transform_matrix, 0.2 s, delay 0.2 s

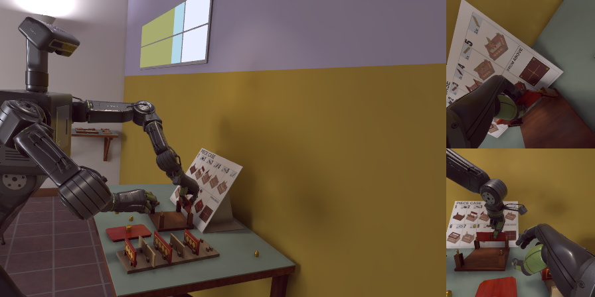R 383 -24 124, 43 66 -61, 87 -12 49, 30, tips 15 25 124, 24 70 126, 6 70 126, -10 40 66, -22 39 60. L 549 135 85, -4 30 -95, -98 -18 -2, 1, tips 14 -38 125, 21 -54 126, 3 -54 126, -10 -41 66, -22 -39 60. Base. Camera 389 -1193 535, 21 97 -15, 98 -20 10
right matrix: -0.251 0.866 0.432 0.383 0.740 -0.116 0.662 -0.024 0.624 0.486 -0.612 0.124; gripper: 0.030; thumb: 0.015 0.025 0.124; index: 0.024 0.070 0.126; middle: 0.006 0.070 0.126; ring: -0.010 0.040 0.066; little: -0.022 0.039 0.060
left matrix: 0.182 -0.983 -0.037 0.549 -0.935 -0.185 0.303 0.135 -0.305 -0.021 -0.952 0.085; gripper: 0.001; thumb: 0.014 -0.038 0.125; index: 0.021 -0.054 0.126; middle: 0.003 -0.054 0.126; ring: -0.010 -0.041 0.066; little: -0.022 -0.039 0.060
base: 0.000 0.000 0.000

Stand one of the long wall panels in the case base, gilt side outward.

right thumb: 0.015 0.024 0.124; index: 0.024 0.069 0.126; middle: 0.006 0.070 0.125; little: -0.021 0.039 0.060
left matrix: 0.184 -0.982 -0.037 0.549 -0.937 -0.186 0.295 0.136 -0.297 -0.020 -0.955 0.083; gripper: 0.000; thumb: 0.014 -0.050 0.121; index: 0.021 -0.047 0.123; middle: 0.004 -0.048 0.124; little: -0.021 -0.039 0.060
